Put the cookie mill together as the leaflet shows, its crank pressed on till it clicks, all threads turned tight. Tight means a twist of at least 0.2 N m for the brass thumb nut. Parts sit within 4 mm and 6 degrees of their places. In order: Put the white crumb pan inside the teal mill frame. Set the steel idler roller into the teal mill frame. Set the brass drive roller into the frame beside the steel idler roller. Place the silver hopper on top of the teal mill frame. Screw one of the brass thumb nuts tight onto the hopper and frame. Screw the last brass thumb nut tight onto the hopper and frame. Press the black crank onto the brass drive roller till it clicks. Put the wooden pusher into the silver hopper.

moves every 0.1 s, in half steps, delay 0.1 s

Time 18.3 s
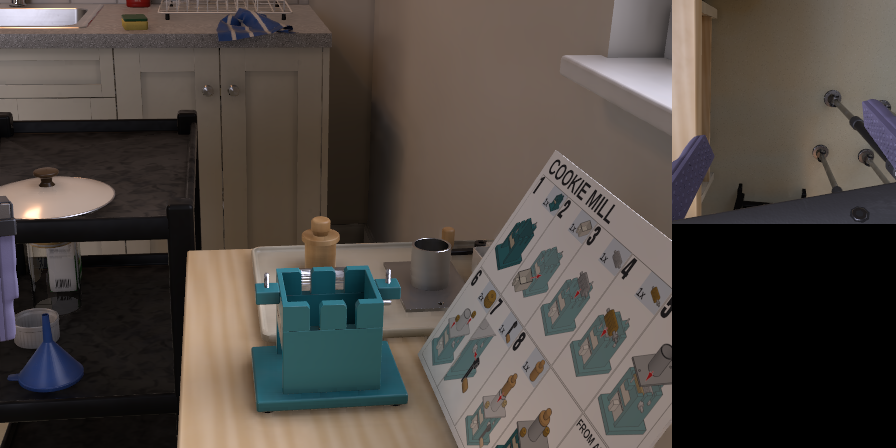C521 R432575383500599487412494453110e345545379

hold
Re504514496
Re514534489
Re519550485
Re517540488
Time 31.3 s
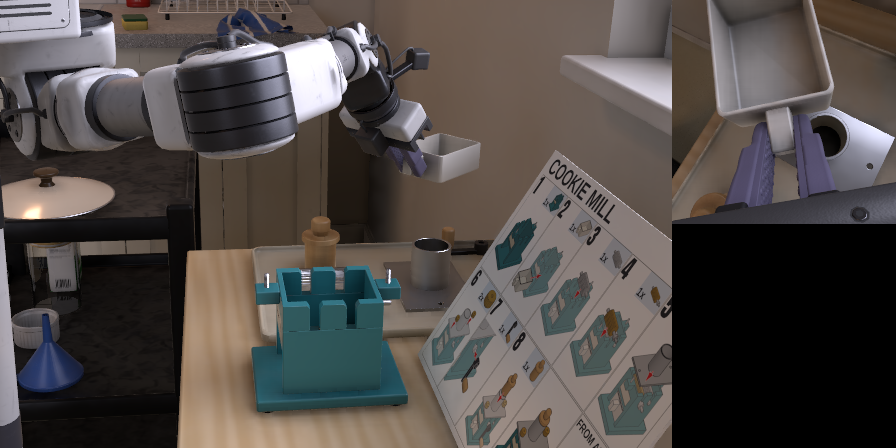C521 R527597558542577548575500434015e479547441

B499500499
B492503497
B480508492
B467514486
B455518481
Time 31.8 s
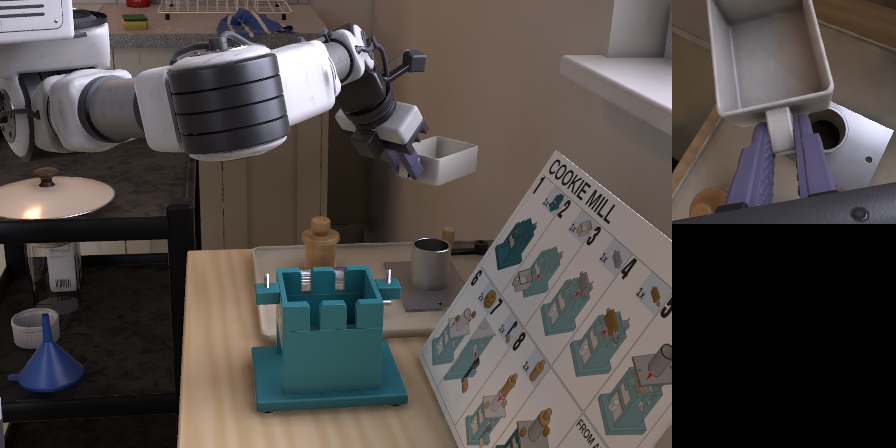C521 R525597555543577547574500433015e475547440

B448521479
B445523477
B446523477
B450520479
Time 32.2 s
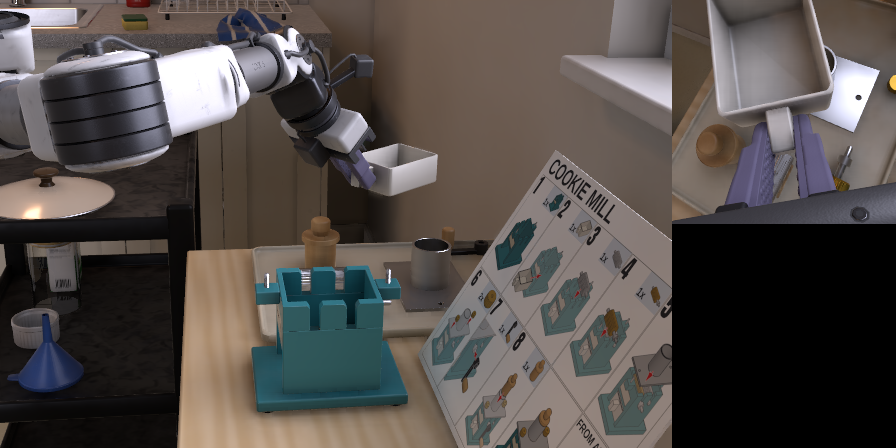C521 R507597541546577545570500428015e451547429

B459516483
B471512488
B484507493
hold
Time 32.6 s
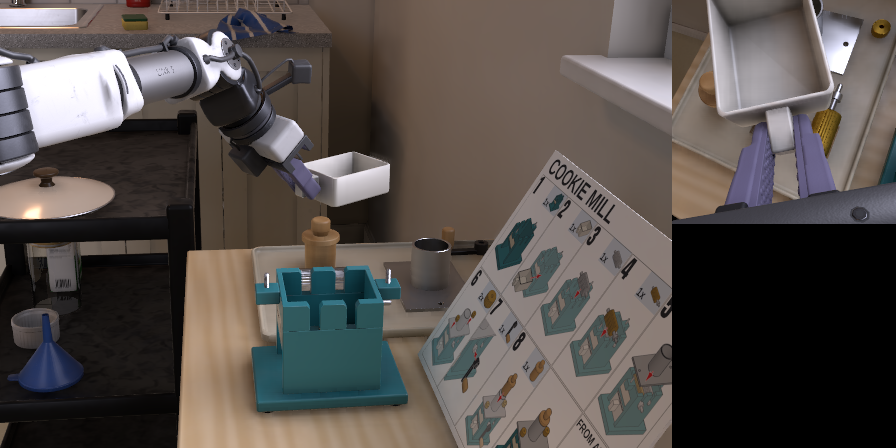C521 R490596530548577542566500425015e429547421

hold
B500500500
B497501499
B496501499
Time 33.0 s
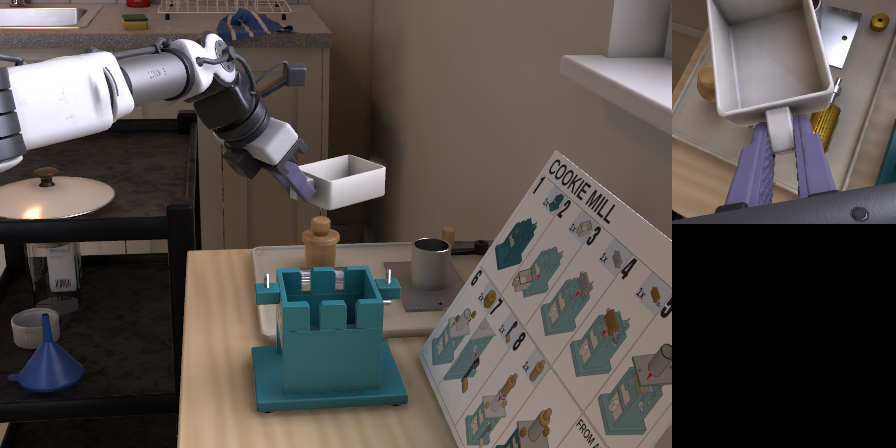C521 R490597529548577542566500425015e427547420

B495502498
B495502498
B494502497
B493503497
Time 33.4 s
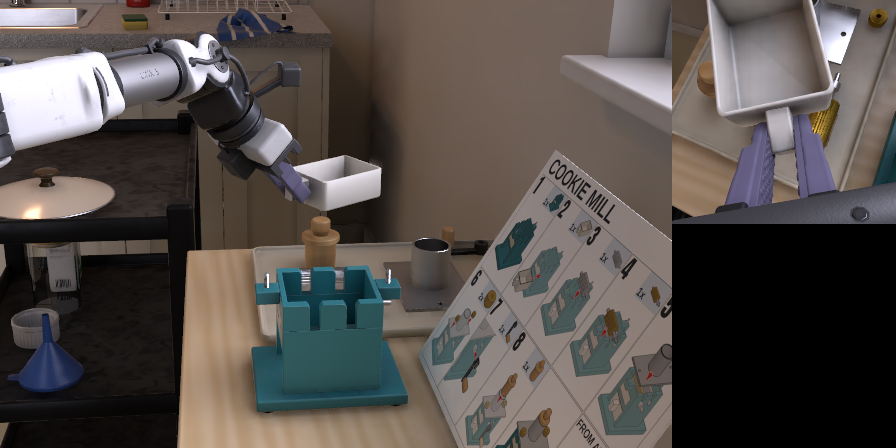C521 R488597528548577542565500424015e425547419

B492503497
B492503497
B492503497
B491504496
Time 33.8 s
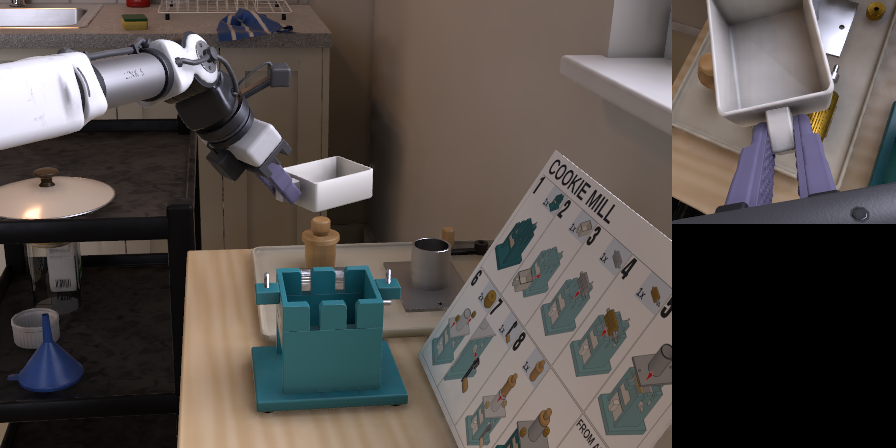C521 R485597526549577541565500424015e421547418

B491504496
B491504496
B490503496
B490504496
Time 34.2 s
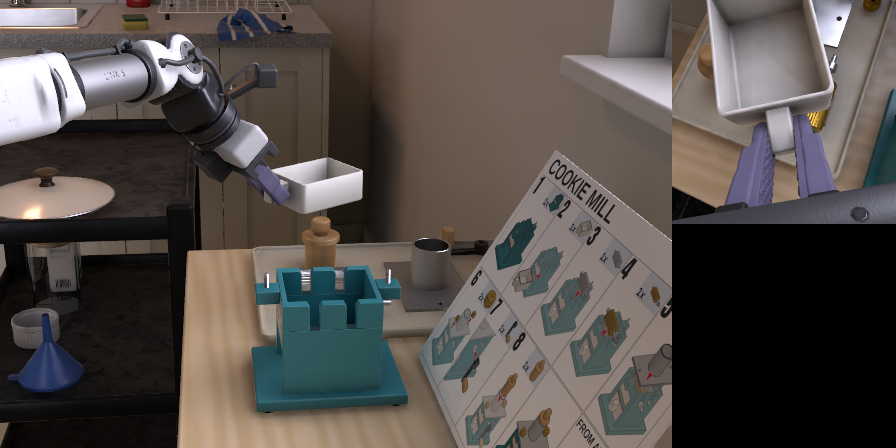C521 R481597524549577541564500423015e416547417

B490504496
B490504496
B490504496
B490504496
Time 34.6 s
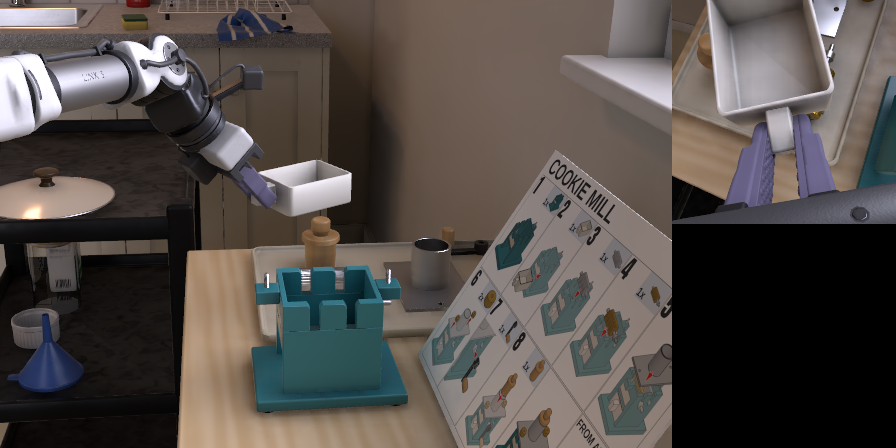C521 R478597522550577540563500422015e411547415

B490504496
B490504496
B491503496
B492503496
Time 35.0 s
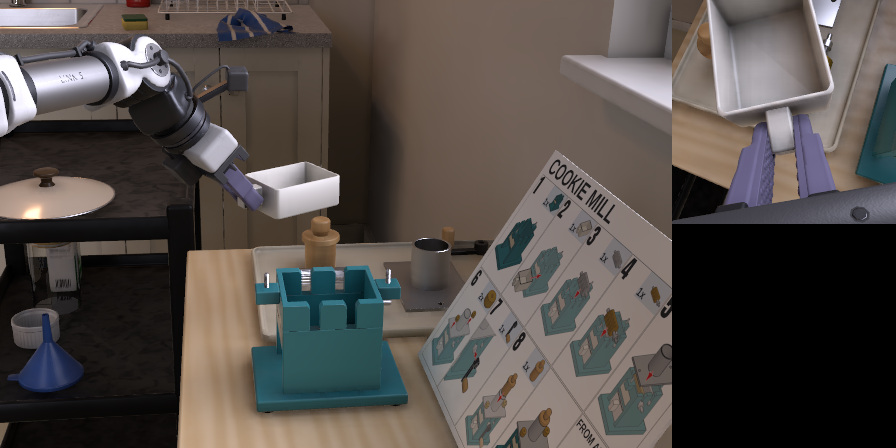C521 R474597519550577539562500421015e406547414

B492503497
B492503497
B493503497
B494503497
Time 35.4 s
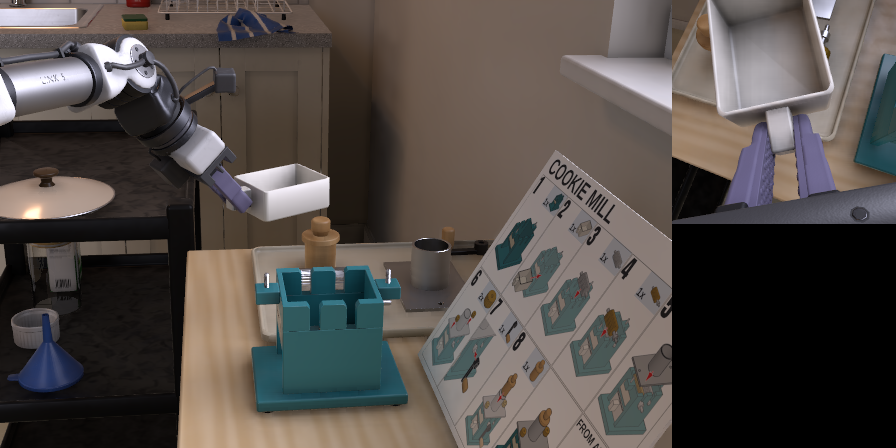C521 R470597517551577539561500421015e402547412

B494502498
B495502498
B496502498
R500500500 B497501498
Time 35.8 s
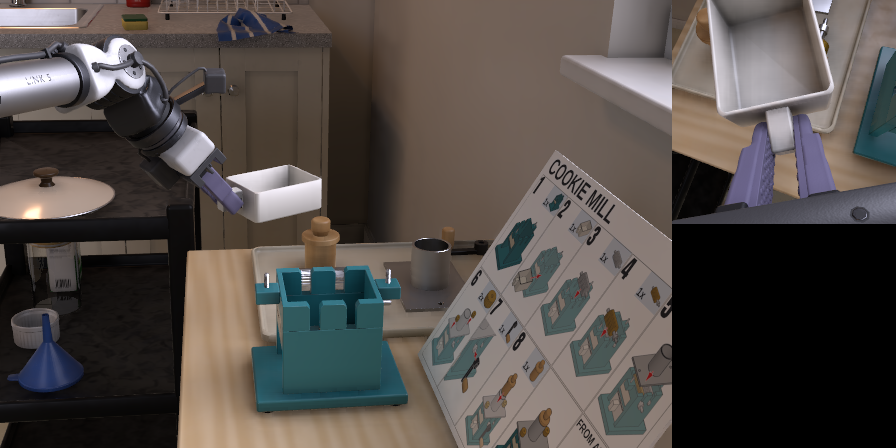C521 R468597516551577539560500420015e399547412

B497501499
hold
hold
hold
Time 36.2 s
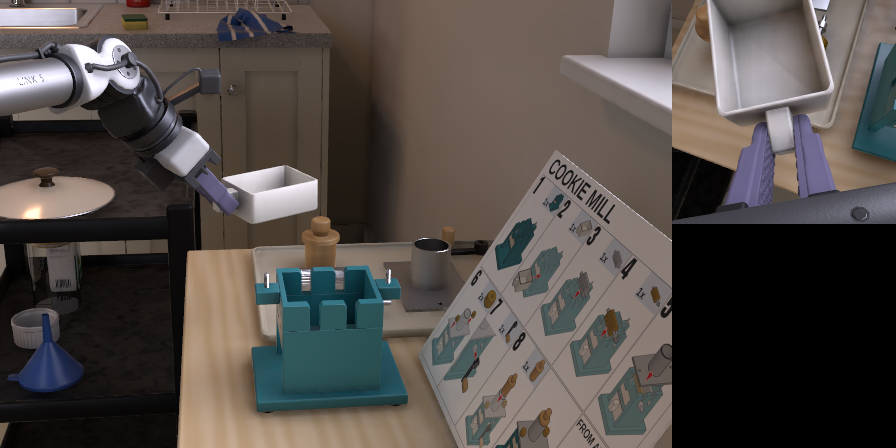C521 R467597515551577538560500420015e397547411

hold
hold
hold
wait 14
R494508490
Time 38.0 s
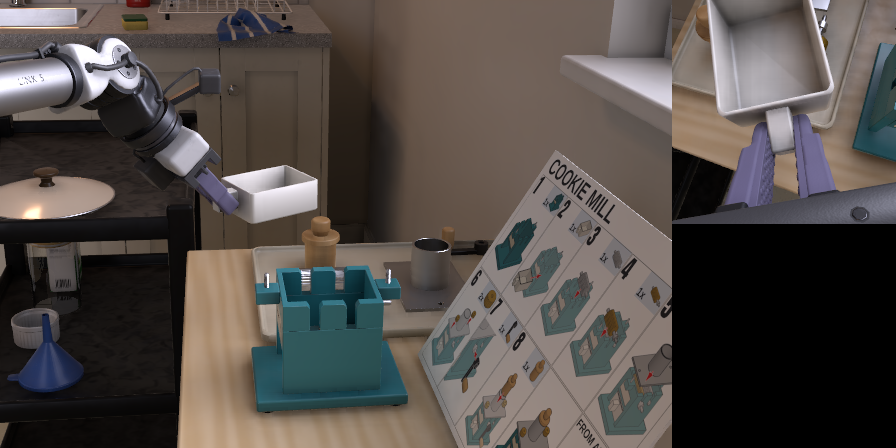C521 R467597515551577538560500420015e397547411

R484518478
R472534461500498500500
R464546446
R458556436500498500500
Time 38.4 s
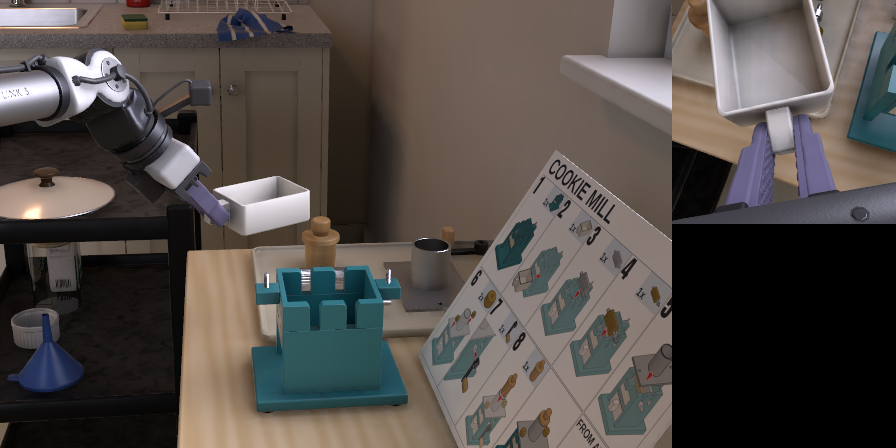C521 R464601511551577538561500420015e392549408

R456560433
R456560431
R460558433500502500500
R470556435500510500500
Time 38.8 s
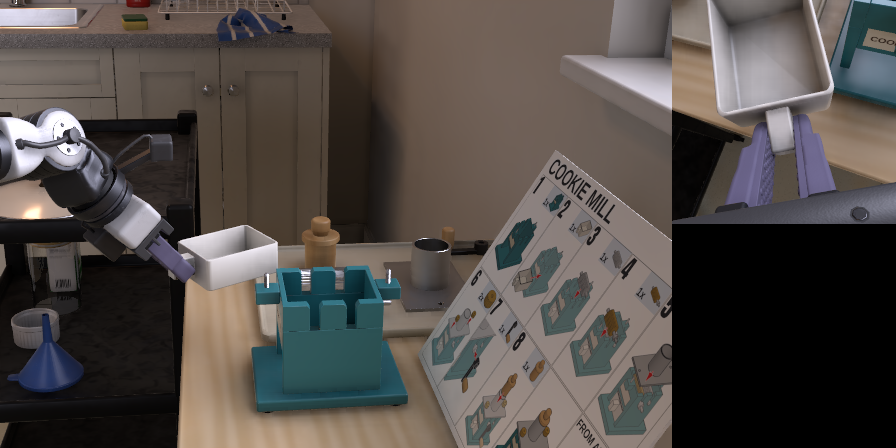C521 R455613496551577539561500421015e373557400

R483554440500518500500
R496550446500526500500
R506544452500532500500
R515534461500532500500
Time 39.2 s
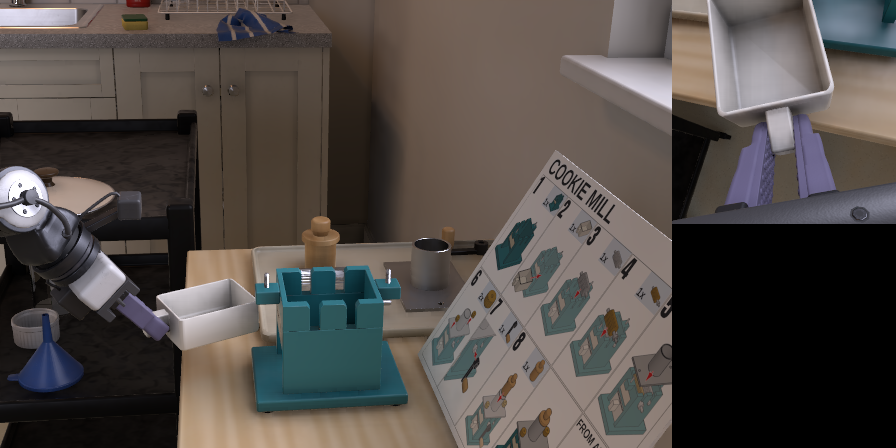C521 R450625484555577533551500414015e358566397

R522524471500526500500
R525514481500518500500
R526506488498510499500
R525500490
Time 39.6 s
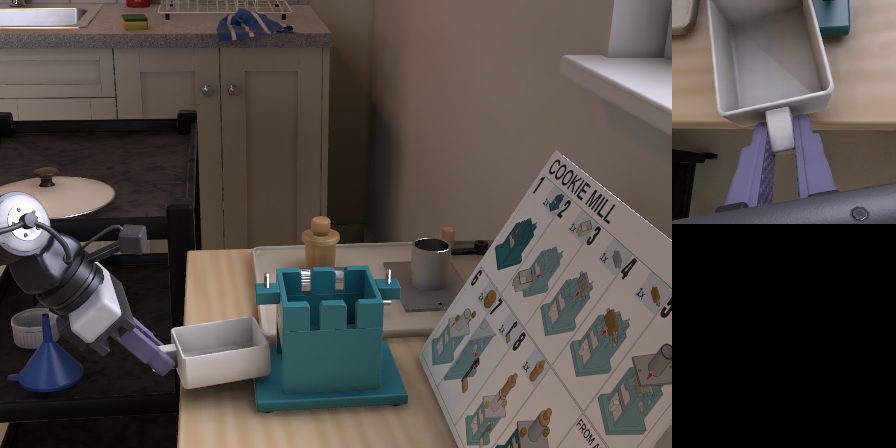C521 R455631477560577522534500406015e358575398

R522498496500502500500
R520500501
R516500504501502498500
R512500504
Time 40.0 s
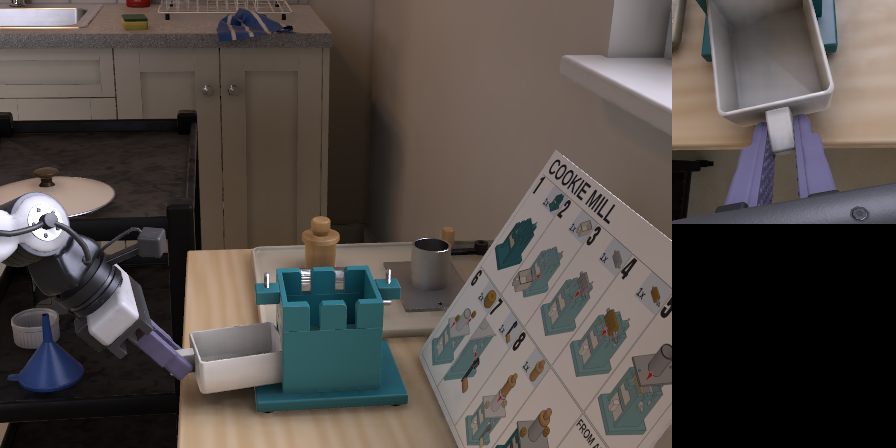C521 R460631476561577520532500405015e362575398

R508500502500502500500
hold
hold
hold
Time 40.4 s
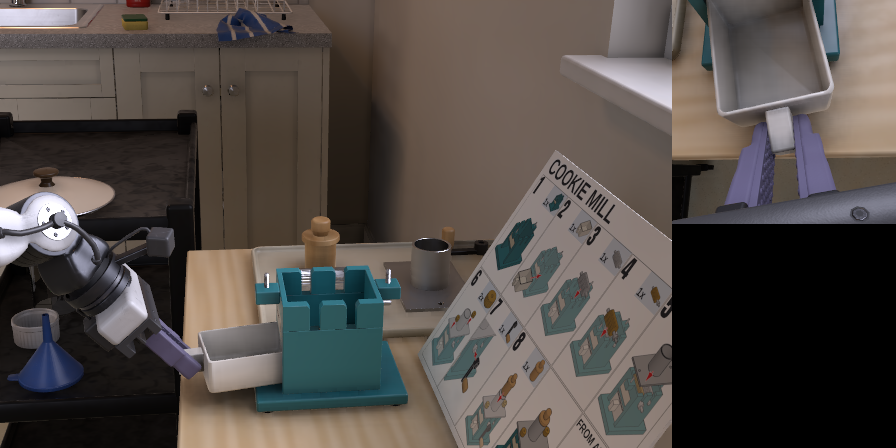C521 R461631477561577519531500405015e364576399

R503498504500504500500
R509498509500510500500
R519500516500514500500
R528500521501516498500
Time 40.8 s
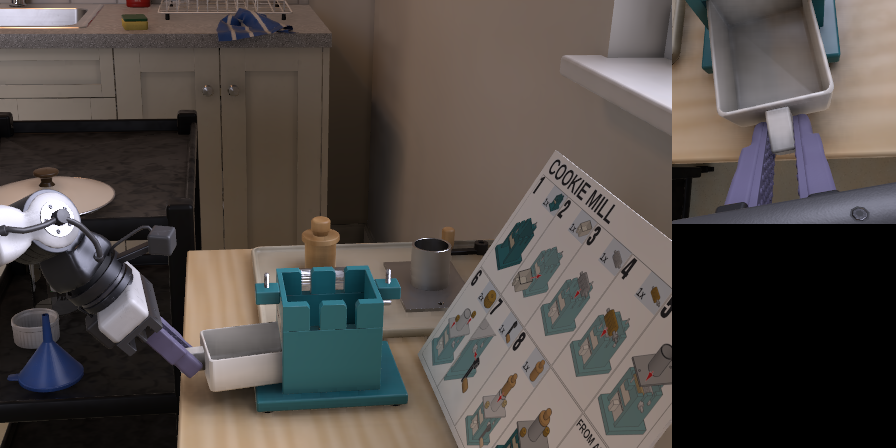C521 R462631477561577517528500404015e367577399

R538500522501514498500
R548502520500512500500
R556502517500510500500
R558500514500506500500
